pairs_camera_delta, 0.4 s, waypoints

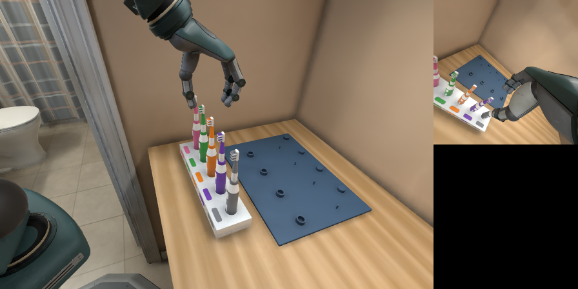R -13 -85 405, -2 80 60, 95 -17 26, 50, tips 15 14 125, 21 79 125, 4 80 126. Base. Camera 485, 2 -79 -61

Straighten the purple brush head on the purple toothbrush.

position x=+0 y=-10 z=-8 rotation rx=+0.5 ry=+0.6 rz=+0.6 grip=+1 thumb thumb_x=+0 thumb_y=+0 thumb_z=+0 index index_x=+0 index_y=+0 index_z=+0 middle middle_x=+0 middle_y=+0 middle_z=+0 | base forward=+0 left=+0 turn_left=+0.0
